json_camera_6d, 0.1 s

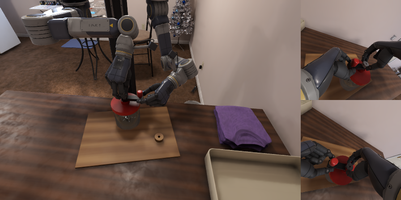R -102 -25 590, 0 74 68, -35 63 -69, 21, tips 12 27 124, 24 62 125, 6 64 125, -10 43 56, -22 42 51. L -41 -7 602, -91 27 30, 4 -68 73, 7, tips 15 -32 124, 15 -62 125, 6 -45 63, -10 -43 56, -22 -42 51. Base. Camera 556, 0 -73 -68
{"right": {"position": [-0.102, -0.025, 0.590], "rotation": [0.936, 0.239, -0.257, -0.351, 0.633, -0.690], "gripper": 0.021, "thumb": [0.012, 0.027, 0.124], "index": [0.024, 0.062, 0.125], "middle": [0.006, 0.064, 0.125], "ring": [-0.010, 0.043, 0.056], "little": [-0.022, 0.042, 0.051]}, "left": {"position": [-0.041, -0.007, 0.602], "rotation": [-0.403, -0.684, -0.608, 0.041, -0.677, 0.734], "gripper": 0.007, "thumb": [0.015, -0.032, 0.124], "index": [0.015, -0.062, 0.125], "middle": [0.006, -0.045, 0.063], "ring": [-0.010, -0.043, 0.056], "little": [-0.022, -0.042, 0.051]}, "base": [0.000, 0.000, 0.000]}

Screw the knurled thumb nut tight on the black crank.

{"right": {"position": [-0.103, -0.024, 0.589], "rotation": [0.866, 0.341, -0.367, -0.501, 0.585, -0.638], "gripper": 0.006, "thumb": [0.023, 0.053, 0.115], "index": [0.022, 0.051, 0.121], "middle": [0.006, 0.052, 0.120], "ring": [-0.011, 0.043, 0.056], "little": [-0.022, 0.042, 0.051]}, "left": {"position": [-0.040, -0.007, 0.603], "rotation": [-0.404, -0.683, -0.609, 0.040, -0.678, 0.734], "gripper": 0.000, "thumb": [0.021, -0.069, 0.106], "index": [0.024, -0.022, 0.101], "middle": [0.006, -0.045, 0.063], "ring": [-0.011, -0.043, 0.056], "little": [-0.022, -0.042, 0.051]}, "base": [0.000, 0.000, 0.000]}
